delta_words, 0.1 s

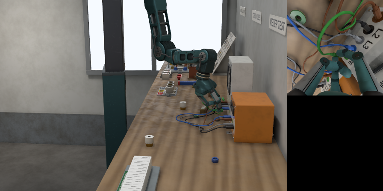R 316 493 1614, 47 88 -7, 87 -47 -13, 19, tips 0 30 105, 11 6 150, -10 6 149. Base. Camera 1398, 0 25 97, 100 2 0

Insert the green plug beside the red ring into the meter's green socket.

R right 4 down 1 ccw 1 close 3t500500500i481489486m519489486 B500500500
